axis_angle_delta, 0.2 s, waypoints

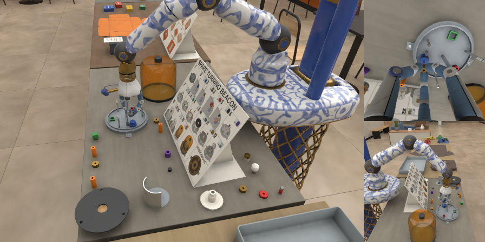R 605 -25 81, -1 0 -100, -24 -97 0, 7, tips 0 -12 146, 9 5 146, -10 5 146. Base. Camera 635 894 722, -20 -77 -60, -97 23 4

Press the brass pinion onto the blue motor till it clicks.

position: 0.0 0.1 -0.2; rotation: -0.20 -0.93 0.30 0.3; gripper: 0.0; thumb: 0.0 0.6 -0.3; index: -0.6 -0.5 -0.4; middle: 0.5 -0.4 -0.3
base: 0.0 0.0 0.0
